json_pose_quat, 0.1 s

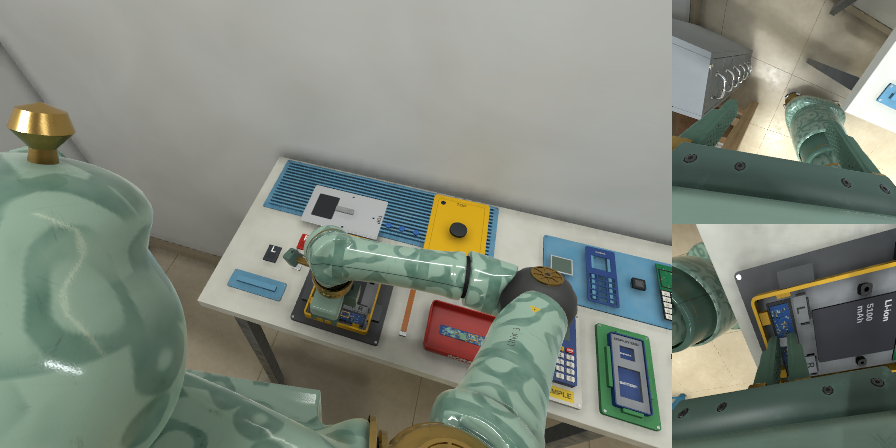R 371 -110 27, -1 0 -100, 98 -18 -1, 10. L 388 323 132, 0 0 -100, 0 -100 0, 110. Base. Camera 64 -167 751, 58 9 -81, 14 -99 -1
{"right": {"position": [0.371, -0.110, 0.027], "rotation": [0.002, -0.767, -0.642, 0.005], "gripper": 0.010}, "left": {"position": [0.388, 0.323, 0.132], "rotation": [0.000, -1.000, 0.000, 0.000], "gripper": 0.110}, "base": [0.000, 0.000, 0.000]}

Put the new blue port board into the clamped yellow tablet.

{"right": {"position": [0.372, -0.110, 0.026], "rotation": [0.002, -0.765, -0.644, 0.006], "gripper": 0.025}}
